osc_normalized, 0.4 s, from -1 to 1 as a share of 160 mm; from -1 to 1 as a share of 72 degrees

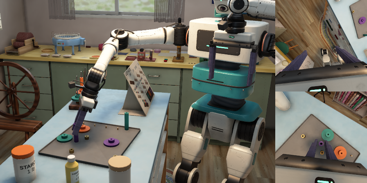R 624 -417 813, 28 -25 -93, -66 -75 0, 32. L 410 162 1100, 0 0 -100, 0 -100 0, 128. Base. Camera 1489 536 1419, -77 -55 -32, -59 81 1

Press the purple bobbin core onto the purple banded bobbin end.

[0.000, 0.002, 0.002, 0.006, -0.004, 0.001, 1.00, 0.000, 0.000, 0.000, 0.000, 0.000, 0.000, -1.00, 0.000, 0.000, 0.000]
